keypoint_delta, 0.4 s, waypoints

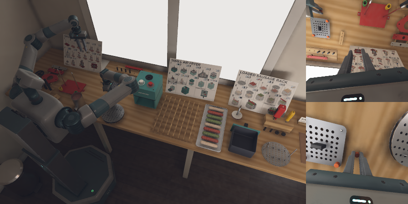R -418 1431 1227, 0 100 0, -25 0 -97, 16. L -631 1128 1486, 0 100 -1, -100 0 7, 31. Base. Camera 1446, -3 78 62, 100 4 0

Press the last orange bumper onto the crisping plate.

R500482500496500485504500514 L500500500 B500500500
